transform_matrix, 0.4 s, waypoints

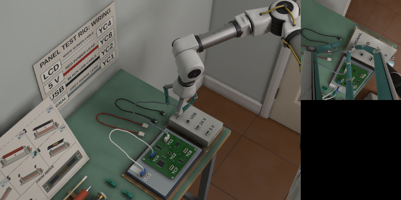R 525 -247 89, 12 -8 -99, -97 22 -14, 44, tips 0 -51 199, 20 10 202, -12 -3 202. Base. Camera 142 731 1437, 29 -56 -78, -89 -46 0
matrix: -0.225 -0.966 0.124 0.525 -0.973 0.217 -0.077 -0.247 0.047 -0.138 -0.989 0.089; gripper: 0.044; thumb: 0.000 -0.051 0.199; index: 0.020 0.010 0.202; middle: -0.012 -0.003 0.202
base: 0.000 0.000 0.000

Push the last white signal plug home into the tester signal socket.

gripper: 0.034; thumb: 0.000 -0.052 0.200; index: 0.002 0.002 0.197; middle: 0.010 0.006 0.194
